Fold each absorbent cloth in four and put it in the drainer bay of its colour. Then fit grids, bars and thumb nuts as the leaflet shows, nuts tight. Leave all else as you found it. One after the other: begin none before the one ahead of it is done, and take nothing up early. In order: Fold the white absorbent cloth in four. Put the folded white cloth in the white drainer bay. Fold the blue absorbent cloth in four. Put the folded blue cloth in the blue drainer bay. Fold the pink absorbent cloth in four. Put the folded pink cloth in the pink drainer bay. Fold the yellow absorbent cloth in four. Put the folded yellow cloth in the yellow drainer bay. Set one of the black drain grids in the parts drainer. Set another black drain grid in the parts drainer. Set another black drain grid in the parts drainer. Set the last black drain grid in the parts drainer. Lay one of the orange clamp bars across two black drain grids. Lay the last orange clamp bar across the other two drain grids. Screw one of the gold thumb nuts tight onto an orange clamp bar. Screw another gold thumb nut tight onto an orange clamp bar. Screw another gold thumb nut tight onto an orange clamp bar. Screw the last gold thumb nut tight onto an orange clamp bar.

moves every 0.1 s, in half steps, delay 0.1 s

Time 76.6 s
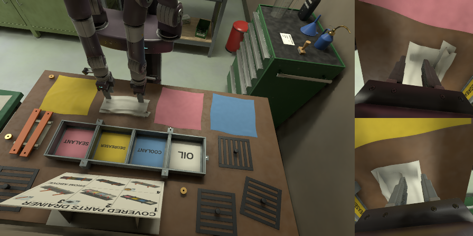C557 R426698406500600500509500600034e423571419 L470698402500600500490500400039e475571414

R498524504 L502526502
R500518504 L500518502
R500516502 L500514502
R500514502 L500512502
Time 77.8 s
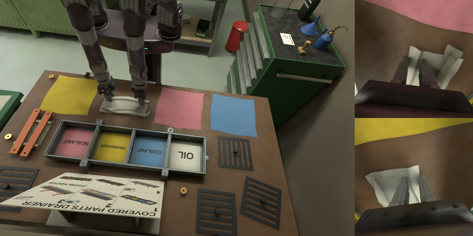C557 R426703407500600500510500600026e423576416 L470703402500600500490500400028e474576412

R500504502500500500494 L500502502500500500493
hold
hold
hold
R500504504502500500492 L500502502500500502492
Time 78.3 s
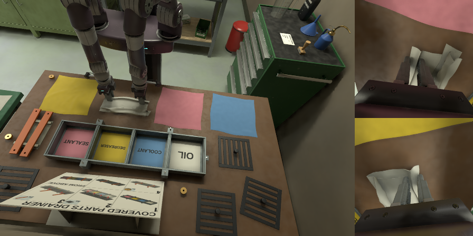C557 R426703407500600499510501600020e423576416 L470703402500600500490500400021e474576412

Re495510527 Le498502500
hold
hold
hold
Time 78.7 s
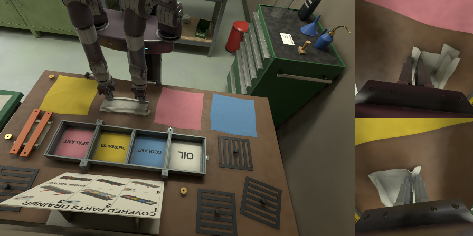C557 R426703407500600499510501600012e422577419 L470703402500600500490500400013e475577412

hold
R500504504500500500496 L500502502500500500495
hold
hold
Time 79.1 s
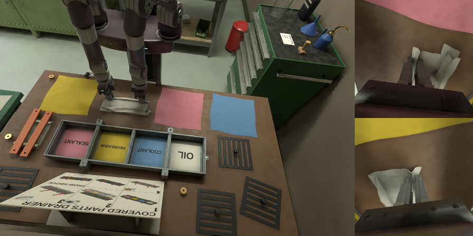C557 R426703407500600499510501600007e422577419 L470703402500600500490500400008e475576412

hold
R498504504502500500495
hold
L500504502
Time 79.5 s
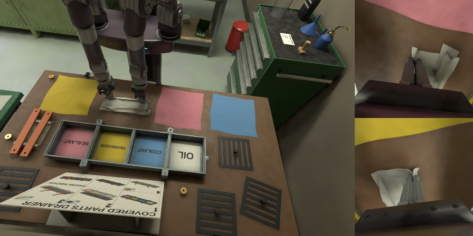C557 R426703407500600500509500600002e422577419 L470703402500600500490500400008e475576412

hold
hold
hold
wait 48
R500498504 L500496502
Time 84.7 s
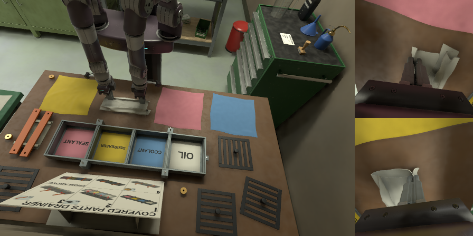C557 R426703407500600500510500600002e422577419 L470703402500600500490500400008e475577412

R500490504 L500488502
R500480502e501492506 L500478502500500500495e502480500
R500472502 L500470504
R500466500 L500464502
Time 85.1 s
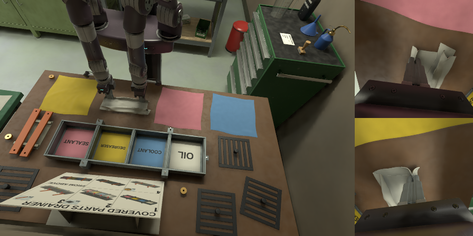C557 R426700407500600500510500600002e422574421 L470700402500600500490500400002e475573413

R500460500 L502460498
R500452498 L502452496
R499444494 L499446494
R497438494 L499440494
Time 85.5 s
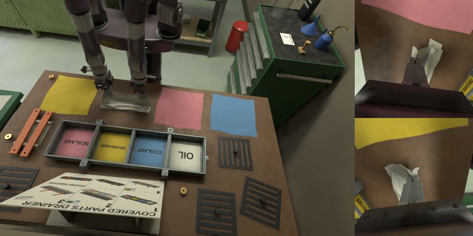C557 R426690406500600500510500600002e420566426 L470690401500600499490499400002e478564418

R497436494 L499436494
R500438496 L500436496
R500438496 L500438498
R500436500 L500438502
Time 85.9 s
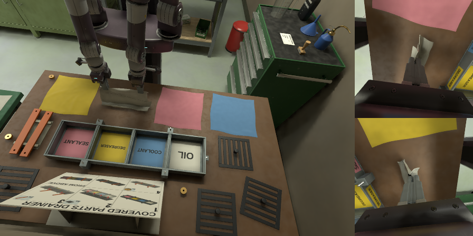C557 R425677404501600500510500600002e418556433 L470677400500600499490499400002e482554425

R500436504 L500438504
R501436506 L501438506
R501436506 L501436508
R501436508 L501436508
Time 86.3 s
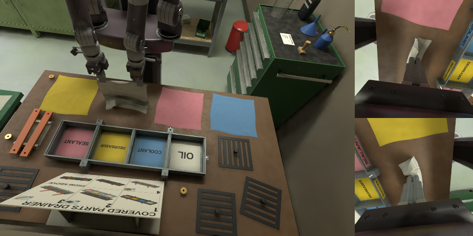C557 R426663405501600500509500600002e416548443 L470663400500600499490499400002e486546434

R501438508 L501440508
R501444510 L501444510
R501450512 L501448512
R502454516 L502454516
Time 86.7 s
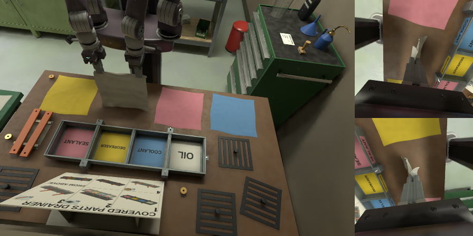C557 R426651407501600500509500600002e414542452 L470651402500600499491499400002e490540443

R502456520 L502460522
R503460528 L503462528
R504464534 L506464534
R504472538 L506472538
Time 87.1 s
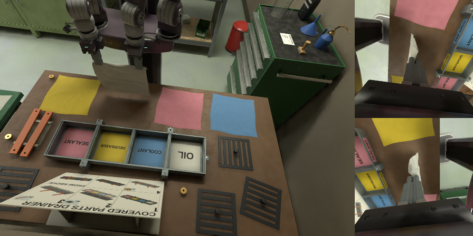C557 R426643412501600500509500600002e412539462 L470643407500600499491499400002e494537452

R504480540 L504480540
R504488540 L504486540
R504492540 L504492540
R504494542 L506496542
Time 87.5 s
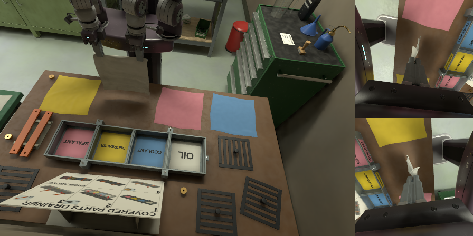C557 R427640420500600500510500600002e410537470 L471640415500600499490499400002e498535460

R505496546e494498519 L507498546e515488527
R505498550 L505496550
R505498550 L505498550
R506498554 L508498553
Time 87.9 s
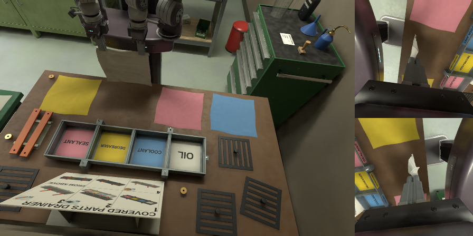C557 R428639430500600499509501600002e408535477 L472639425500600499491499400002e502534466

R505498550 L507500552
R503500532 L506500534
R501500512
hold
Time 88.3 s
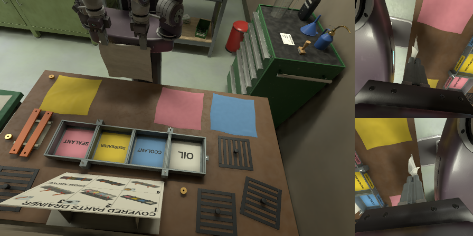C557 R429639437500600500509500600002e405533481 L473639433500600499490499400002e506534471

hold
hold
hold
hold
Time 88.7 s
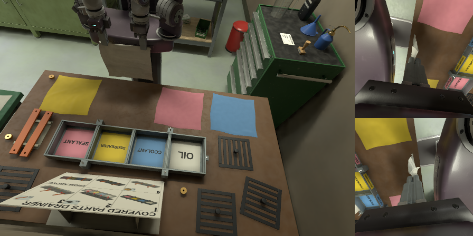C557 R429639437501600500509500600002e405533481 L473639432500600500491500400002e506534471

hold
hold
hold
hold
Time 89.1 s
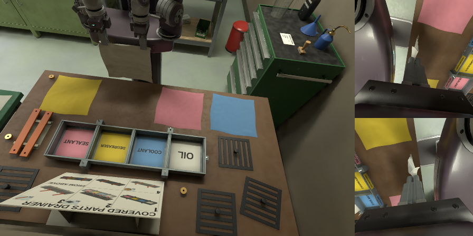C557 R429639437501600500509500600002e405533481 L473639432500600500491500400002e506534471

hold
hold
hold
hold
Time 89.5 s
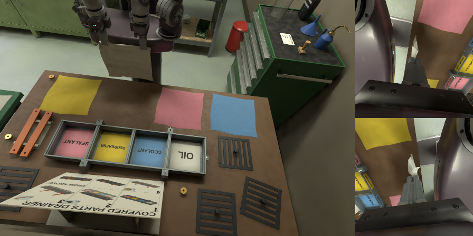C557 R429639437501600500509500600002e405533481 L473639432500600500491500400002e506534471

hold
hold
hold
hold
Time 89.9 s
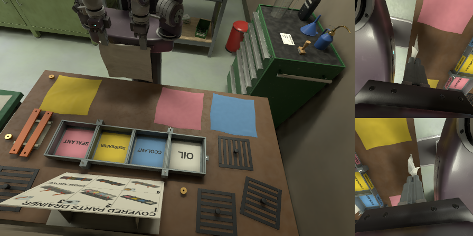C557 R429639437501600500509500600002e405533481 L473639432500600500491500400002e506534471

hold
hold
hold
hold
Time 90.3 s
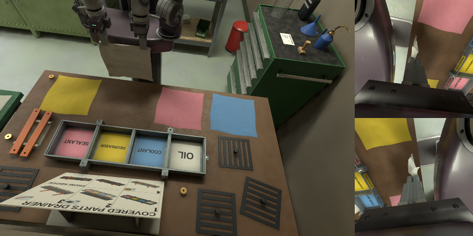C557 R429639437501600500509500600002e405533481 L473639432500600500491500400002e506534471

hold
hold
hold
hold
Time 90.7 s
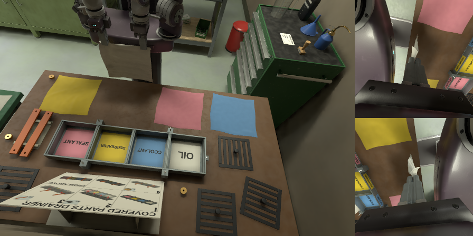C557 R429639437501600500509500600002e405533481 L473639432500600500491500400002e506534471

hold
hold
R500510500 L500510498
R500520498 L500520498
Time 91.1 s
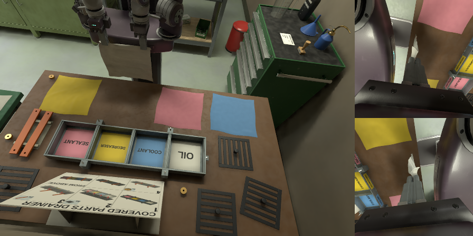C557 R429640437500600500509500600002e406533481 L473640432500600500491500400002e506534470

R499526494 L499524494
R499524490 L499522492
R498522484 L498522484
R498520478 L497520476
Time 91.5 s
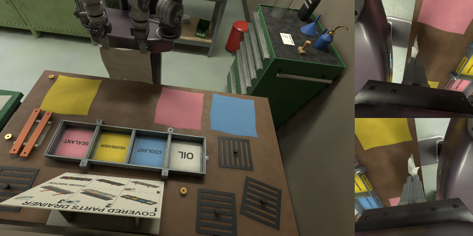C557 R429645435500600500509500600002e409534474 L473645431500600500490500400002e501534465

R495520468 L497520468
R494520462 L496520464
R496520462 L496518462
R496518464 L496518462
